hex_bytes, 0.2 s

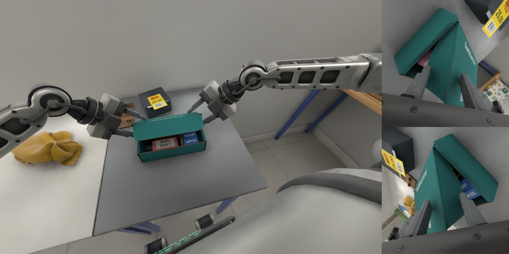R 21 345 332, -64 77 5, 69 60 -40, 50. L -173 345 289, 55 78 30, 47 -59 66, 52. Base. Head -23 50. Camera 1274, 0 77 64, 100 0 0

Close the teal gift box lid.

7FA83E8228227D073A8C07EB7BE82E7DF7DA8B1870800800800800800
